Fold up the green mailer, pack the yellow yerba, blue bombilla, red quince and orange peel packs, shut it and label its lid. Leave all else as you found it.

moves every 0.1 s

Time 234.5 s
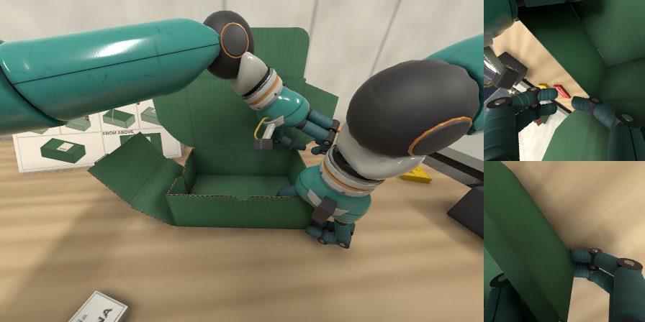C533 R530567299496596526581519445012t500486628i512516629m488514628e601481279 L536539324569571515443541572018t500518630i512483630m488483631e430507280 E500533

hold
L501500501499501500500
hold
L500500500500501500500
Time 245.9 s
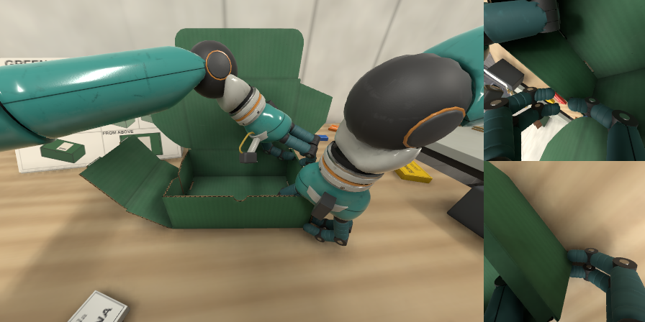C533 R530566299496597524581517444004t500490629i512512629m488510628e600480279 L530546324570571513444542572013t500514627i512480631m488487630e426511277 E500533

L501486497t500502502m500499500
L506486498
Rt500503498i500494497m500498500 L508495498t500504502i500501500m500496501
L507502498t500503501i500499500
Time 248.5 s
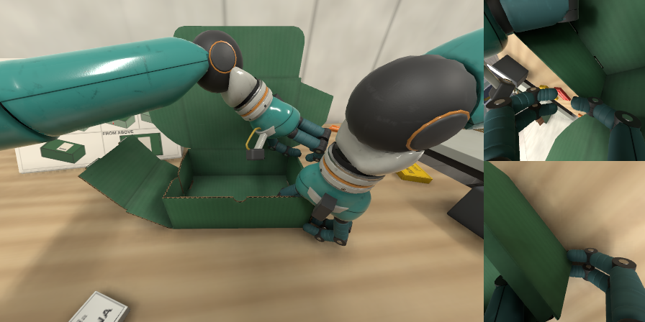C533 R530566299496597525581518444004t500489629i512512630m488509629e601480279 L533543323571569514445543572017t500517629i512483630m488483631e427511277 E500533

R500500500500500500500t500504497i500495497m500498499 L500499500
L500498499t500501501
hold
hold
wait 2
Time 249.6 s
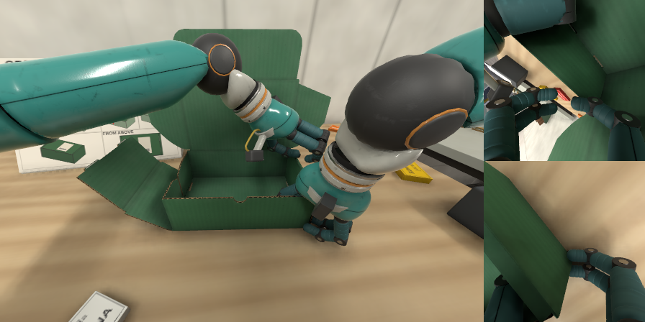C533 R530566299496597524581518444004t500489629i512512630m488510629e601480279 L533544323571569514445543572017t500517628i512483630m488483631e427511277 E500533

Rt500505497i500494497 L499511498
L498513498t500503502
L498515497t500504503
L498516496t500506505
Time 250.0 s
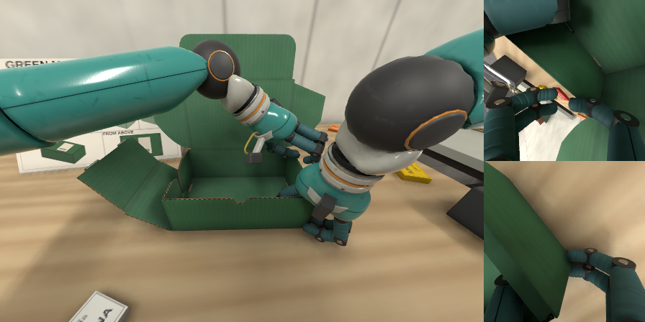C533 R530566299496597525581518444004t500489629i512511630m488509629e601480279 L533545324572568515445542572013t500514625i512483630m488483631e427512277 E500533

L497517495t500507506
L497519495t500509507
L497520495t500510508
Lt500512510
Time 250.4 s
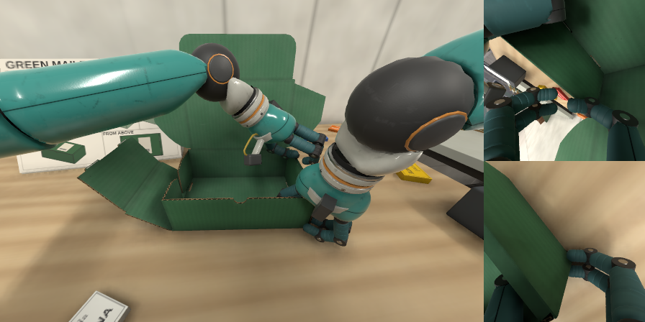C533 R530567299496597525581518444004t500489629i512511630m488509628e601480279 L533545324572568515446542573012t500512624i512483630m488483631e427512277 E500533

L497520494t500514511
L497521494t500515511
Lt500517512
Lt500518513
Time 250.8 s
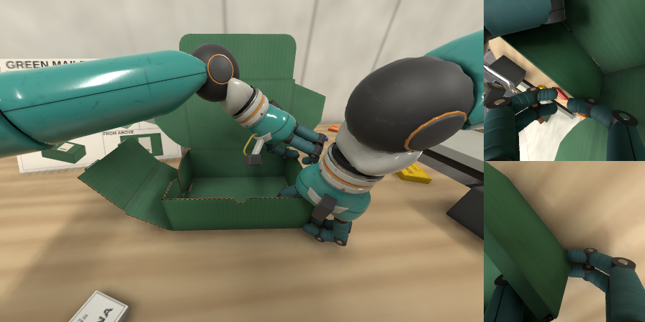C533 R530567299496597525581518444004t500489630i512511630m488509628e601480279 L532545324572568515446542573012t500512625i512483630m488483631e427512277 E500533

Lt500520513
Lt500521513
Lt500522513
L497521495t500524513
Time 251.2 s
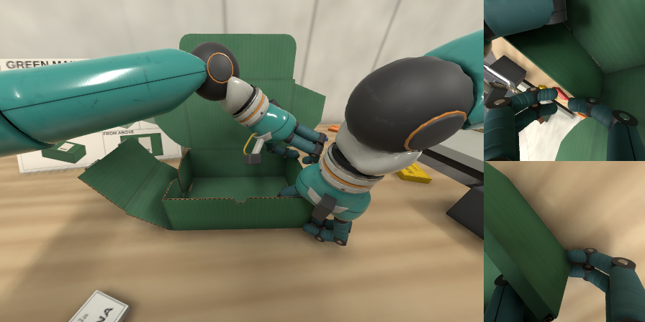C533 R530567299496597525581518444004t500489630i512511630m488509628e601480279 L532545324572568515446541573013t500513626i512483630m488483631e427512277 E500533

Lt500524513
Lt500525513
hold
Lt500526512
Lt500526512
Lt500527512
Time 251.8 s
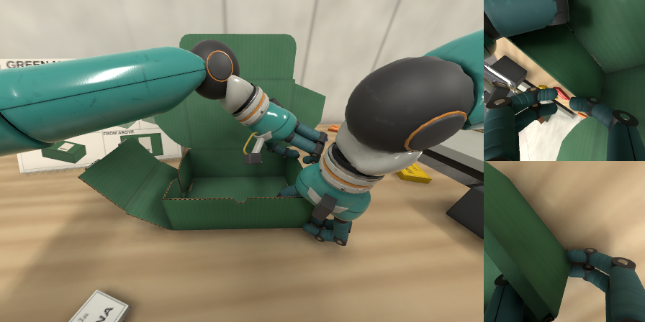C533 R530566299496597525581518444004t500489630i512511630m488509628e601480279 L532544324572568515446541573015t500515628i512483630m488483631e427512277 E500533

Rt500505496i500496498m500499501
Rt500504496m500500501 Lt500528511
Rt500503497i500497498
hold
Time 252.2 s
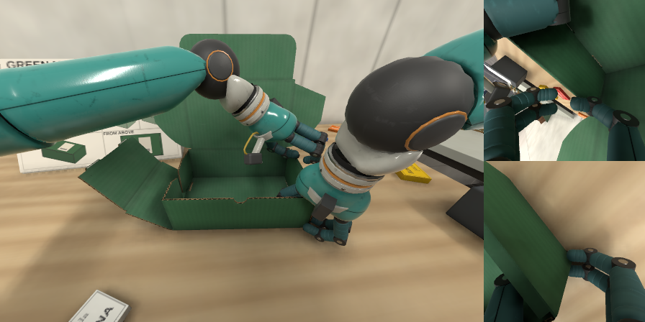C533 R530566299496597525581518444004t500489629i512511630m488509629e601480280 L533544324572568515446541573016t500517628i512483630m488483631e426512277 E500533

Rt500502498i500497499m500501501 L497524498
Ri500498499
Lt500527510
hold
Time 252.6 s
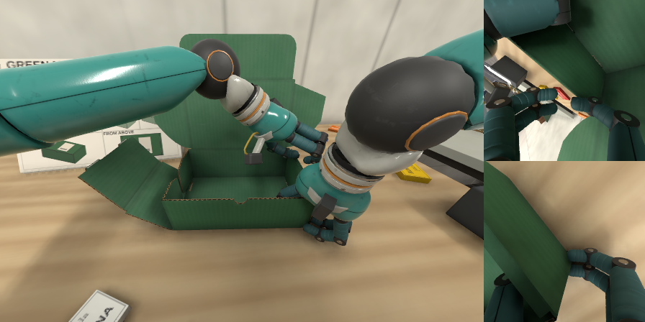C533 R530566299496597525581518444004t500489629i512511630m488510630e601480280 L533544323572568515446541573017t500517628i512483630m488483631e427512277 E500533

hold
hold
Rt500501499 L497523499t500526510
hold
hold
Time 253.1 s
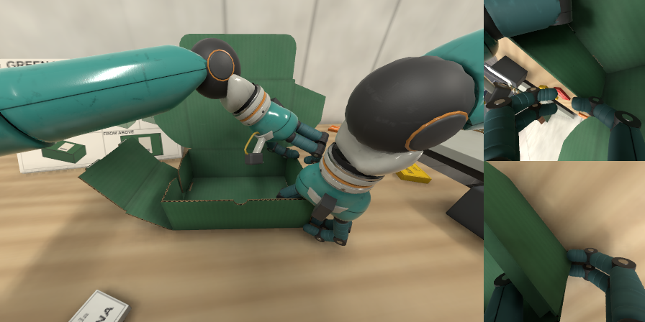C533 R530566299496597525581518444004t500489629i512511630m488510630e601480280 L533544323572568515446541573018t500518628i512483630m488483631e427512277 E500533

L496522499
hold
Lt500524509
Ri500498499
Ri500499499
Lt500523509
Ri500498499
L496523500t500522510
hold
Lt500522510
hold
Lt500521510
Ri500497499
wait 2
Rt500501500 Lt500520511
L495523500
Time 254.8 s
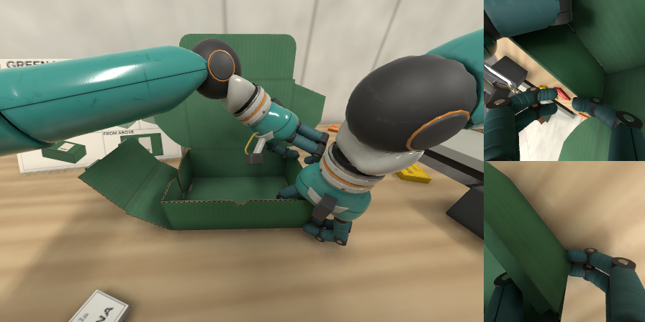C533 R530566299496597525581518444004t500489629i512512631m488510630e601480280 L533544323572568515446541573018t500519627i512483630m488483631e427512277 E500533

L495524500
L496524499
L496524498
L496525498
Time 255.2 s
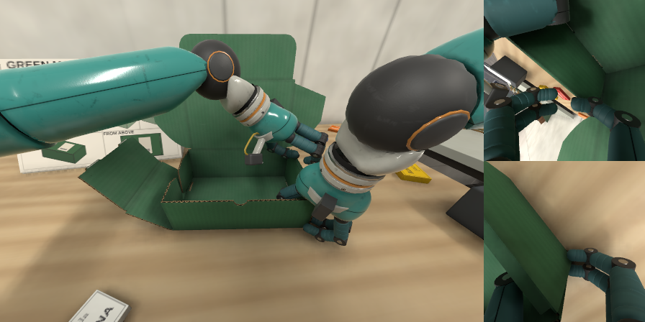C533 R530566299496597526581518444004t500489629i512512631m488510630e601480280 L533544324572568515446541573017t500517627i512483630m488483631e427512277 E500533

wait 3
Lt500522511
hold
hold
Lt500523511
hold
hold
Rt500503499i500496498m500499500
Rt500503498i500495497m500498499
R500501502500500497500
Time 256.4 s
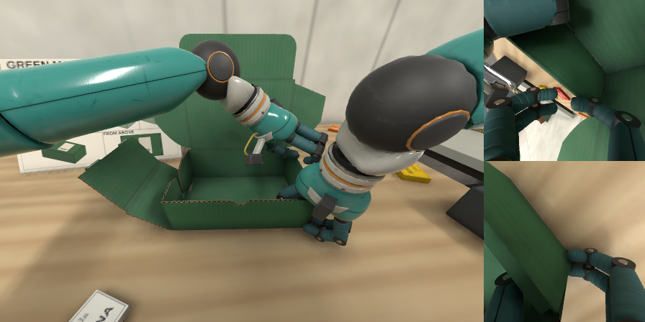C533 R530566299496597525581518444004t500489629i512512631m488509630e601480280 L533544324572568515446541573017t500517627i512483630m488483631e427512277 E500533

R500502501500500495500t500504498i500494497m500498500
R500502501500500494500t500505497i500493496 Lt500524511
R500502502500500494500t500506496i500492495m500498500
R500502502499500494500
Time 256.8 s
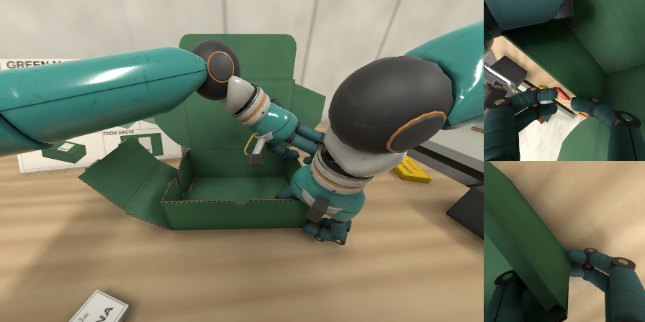C533 R530566299504597526582512444003t500490629i512511631m488509630e596480282 L533544324572568515446541573017t500517627i512483630m488483631e427512277 E500533

R500502502499500494500t500507495i500491494
R500502501500500496500t500508495m500497500
Rt500509494i500489493m500497499
Rm500497500
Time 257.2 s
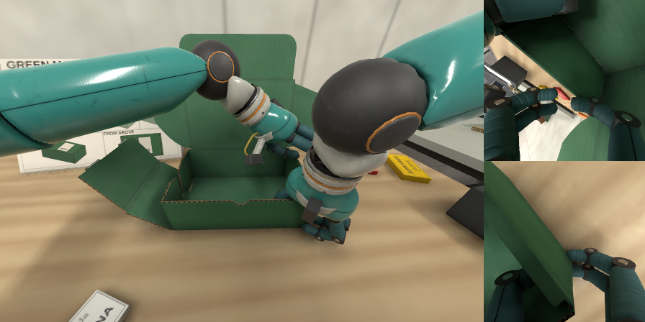C533 R530566299509596526583507445003t500490629i512511631m488509630e593480284 L533544324572568515446541573017t500517627i512483630m488483631e427512277 E500533

Ri500489492
Lt500525511
hold
Rm500498501
hold
L495526498
hold
L495527498
Rt500509493i500488491m500499501
L495528498
Lt500526511
L495529498
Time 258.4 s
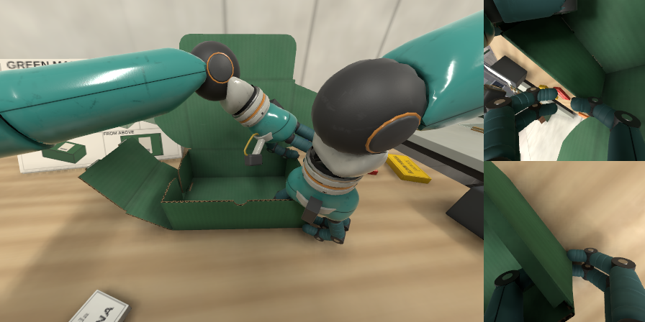C533 R530567299509596526583507445003t500490628i512511630m488509631e593480284 L533545324572567516446541573017t500517627i512483630m488483631e427512277 E500533

Lt500526512
hold
Lt500527512
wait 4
Rt500513491i500485488m500497500 Lt500528512
R500502502t500513490i500484487m500496499
R500502502500500499500
R500503502500500497500t500514490
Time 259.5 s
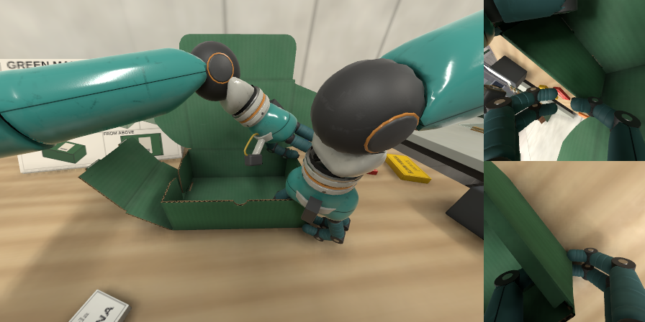C533 R530567299510596526583506445003t500490628i512512630m488509631e593480284 L533545324572567516446541574017t500517627i512483630m488483631e427512277 E500533

R500503502500501496500
R500504501500501496500
R500504501500500496500i500483486m500497500 Lt500529512
R500504501500500496500
